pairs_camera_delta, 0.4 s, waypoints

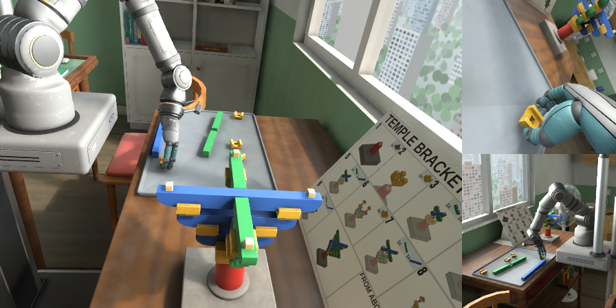R -170 17 859, -30 84 45, 18 52 -84, 28, tips 13 21 104, 20 61 106, 6 61 105. Base. Camera 493, 10 -86 -51

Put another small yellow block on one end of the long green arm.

position x=+35 y=-109 z=-100 grip=-15 thumb thumb_x=+1 thumb_y=+10 thumb_z=-2 index index_x=-1 index_y=-5 index_z=-1 middle middle_x=+0 middle_y=-5 middle_z=-2 | base forward=+0 left=+0 turn_left=+0.0
